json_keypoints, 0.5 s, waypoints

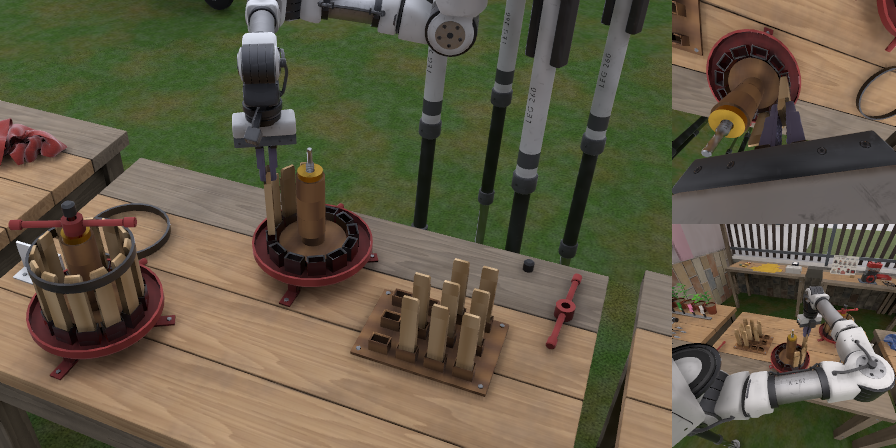R 732 29 234, 0 0 -100, 85 -52 0, 8. Base. Camera 1329 1016 1016, -48 -62 -62, -79 61 -1
{"arm": {"points": [732.3, 28.7, 353.8, 720.0, 36.0, 233.9, 743.7, 21.5, 233.8]}, "base": [0.0, 0.0, 0.000]}

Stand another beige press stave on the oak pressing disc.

{"arm": {"points": [730.9, 28.5, 328.9, 723.3, 34.0, 208.8, 740.5, 23.7, 208.9]}, "base": [0.1, 0.1, 0.000]}
